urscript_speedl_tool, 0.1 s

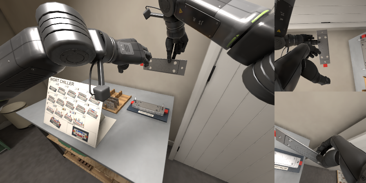R 156 103 454, -1 100 0, 59 0 81, 0, tips 14 42 123, 23 55 125, 5 54 124, -10 43 56, -22 42 51. L -15 105 349, -2 57 82, -96 23 -18, 84, tips 15 3 125, 21 -96 126, 4 -97 126, -12 -97 122, -27 -97 106. Base. Head 1 18. Camera 477, 0 52 85, 100 1 0

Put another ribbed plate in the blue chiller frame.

speedl(in_tool([0.005, -0.007, -0.001, 0.00, 0.00, 0.00]), a=5) # right
rq_move(255) # right
set_thumb([0.000, 0.000, 0.000]) # right
set_index([0.000, 0.000, 0.000]) # right
set_middle([0.000, 0.000, 0.000]) # right
set_ring([0.000, 0.000, 0.000]) # right
set_little([0.000, 0.000, 0.000]) # right
speedl(in_tool([-0.001, 0.007, -0.004, 0.00, 0.00, 0.00]), a=5) # left
rq_move(32) # left
set_thumb([0.000, 0.000, 0.000]) # left
set_index([0.000, 0.000, 0.000]) # left
set_middle([0.000, 0.000, 0.000]) # left
set_ring([0.000, 0.000, 0.000]) # left
set_little([0.000, 0.000, 0.000]) # left
set_base([-0.043, -0.087, -0.29])
set_head([0.00, 0.00])
